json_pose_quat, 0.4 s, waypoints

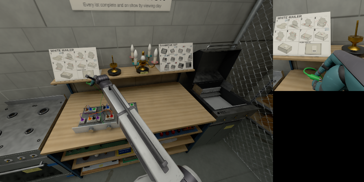R 790 363 370, 25 65 -71, 97 -20 15, 0, tips 14 37 122, 17 59 122, 7 33 70, -8 29 65, -17 31 56. Base. Camera 38 152 825, 77 -18 -61, -23 -97 0
{"arm": {"position": [0.790, 0.363, 0.370], "rotation": [0.179, -0.701, -0.605, -0.333], "gripper": 0.000, "thumb": [0.014, 0.037, 0.122], "index": [0.017, 0.059, 0.122], "middle": [0.007, 0.033, 0.070], "ring": [-0.008, 0.029, 0.065], "little": [-0.017, 0.031, 0.056]}, "base": [0.000, 0.000, 0.000]}

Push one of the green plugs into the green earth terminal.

{"arm": {"position": [0.784, 0.360, 0.377], "rotation": [0.172, -0.699, -0.607, -0.337], "thumb": [0.016, 0.047, 0.118], "index": [0.018, 0.049, 0.119], "ring": [-0.008, 0.029, 0.064], "little": [-0.017, 0.031, 0.057]}}
